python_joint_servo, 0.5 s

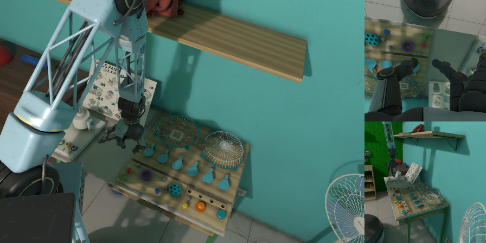R joints 45 38 7 134 -12 8 -90, 415 -266 219, 3 4 -100, 46 89 5, 33, tips 0 -29 176, 30 125 157, 0 27 178, -30 125 157. Torso joints 720. Camera -314 -244 1151, 67 -22 -71, -18 -97 14
arm.servo_j([0.787, 0.667, 0.126, 2.345, -0.214, 0.144, -1.572])
arm.gripper.move(0.033)
arm.move_thumb(0.000, -0.029, 0.176)
arm.move_index(0.030, 0.125, 0.157)
arm.move_middle(0.000, 0.027, 0.178)
arm.move_ring(-0.030, 0.125, 0.157)
torso.move(0.720)

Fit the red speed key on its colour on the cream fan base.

arm.servo_j([0.791, 0.659, 0.131, 2.347, -0.220, 0.149, -1.565])
arm.gripper.move(0.034)
arm.move_thumb(0.000, -0.030, 0.176)
arm.move_index(0.030, 0.125, 0.156)
arm.move_ring(-0.030, 0.125, 0.156)
torso.move(0.666)
